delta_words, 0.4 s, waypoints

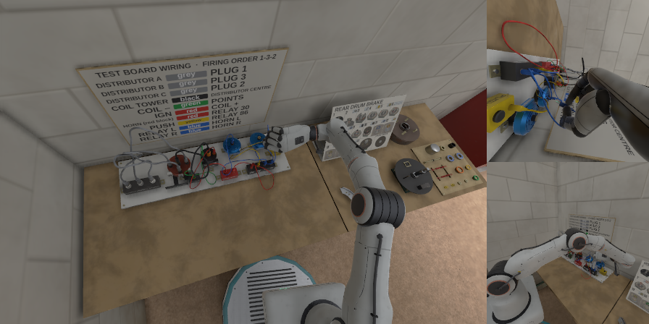R 196 828 538, -69 49 53, -68 -17 -72, 0, tips 25 52 155, 26 77 157, 10 64 89, -14 61 80, -31 59 72. Base. Camera 989, 10 89 44, 99 -11 0

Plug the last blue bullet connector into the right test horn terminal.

R left 18 down 36 away 50 tipaway 13 ccw 2 tipleft 6t502512494i502489494m500500501r500500500l501500500 B500500500
